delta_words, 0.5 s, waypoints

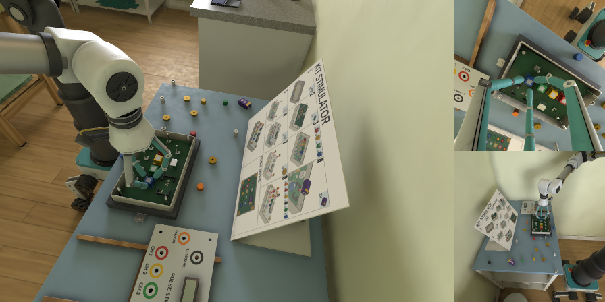R -159 503 301, 0 100 0, 15 0 99, 26, tips 0 -21 200, 16 10 200, -16 10 199. Base. Camera 557, 6 78 62, 100 -8 0

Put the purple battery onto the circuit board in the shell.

R right 80 up 27 away 113 cw 34 open 17t500493500i508505500m492504500 B500500500
